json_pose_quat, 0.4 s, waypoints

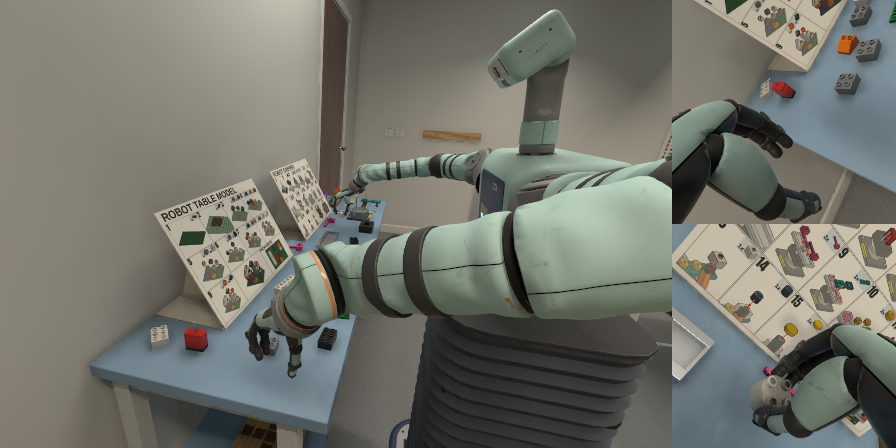R 534 -546 84, 0 -1 -100, 100 -8 1, 28, tips 13 18 105, 18 58 106, 3 58 106. L 441 372 136, 1 0 -100, -91 42 -1, 46, tips 13 -9 104, 18 -68 105, 3 -68 105. Base. Camera 291 714 483, 19 -92 -33, -97 -22 5
{"right": {"position": [0.534, -0.546, 0.084], "rotation": [0.005, 0.737, 0.676, -0.001], "gripper": 0.028, "thumb": [0.013, 0.018, 0.105], "index": [0.018, 0.058, 0.106], "middle": [0.003, 0.058, 0.106]}, "left": {"position": [0.441, 0.372, 0.136], "rotation": [0.001, -0.541, 0.841, -0.003], "gripper": 0.046, "thumb": [0.013, -0.009, 0.104], "index": [0.018, -0.068, 0.105], "middle": [0.003, -0.068, 0.105]}, "base": [0.000, 0.000, 0.000]}

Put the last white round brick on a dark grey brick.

{"right": {"position": [0.514, -0.450, 0.089], "rotation": [-0.002, 0.665, 0.747, 0.001], "gripper": 0.013, "thumb": [0.013, 0.023, 0.104], "index": [0.018, 0.055, 0.105], "middle": [0.003, 0.058, 0.105]}, "left": {"position": [0.441, 0.372, 0.135], "gripper": 0.047}}
